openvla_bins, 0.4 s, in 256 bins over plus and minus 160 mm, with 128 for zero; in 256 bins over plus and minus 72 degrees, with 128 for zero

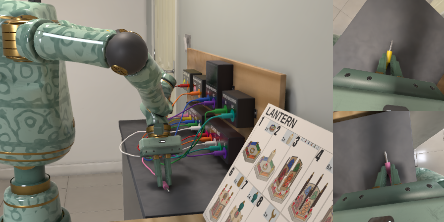R -6 192 1116, 11 97 -20, -97 6 -25, 13. L -50 65 1689, -21 80 56, 84 -15 52, 12. Base. Camera 442, 0 -98 -21

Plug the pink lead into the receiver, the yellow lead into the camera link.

128 108 125 128 126 127 0 126 114 125 128 131 129 0 128 128 128
